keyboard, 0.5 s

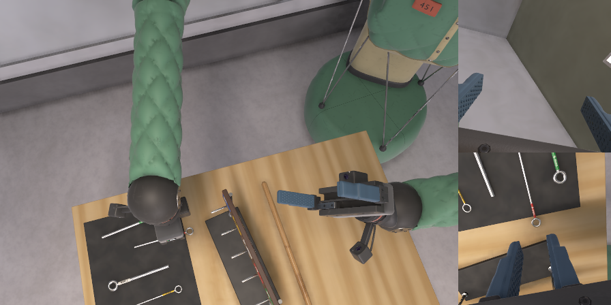R -132 872 165, 0 100 0, -28 1 96, 28. L 115 589 153, -81 -59 -3, 59 -80 -11, 110. Camera 1020, -1 94 35, 100 1 0

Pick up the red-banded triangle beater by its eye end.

R> f44 L> f43
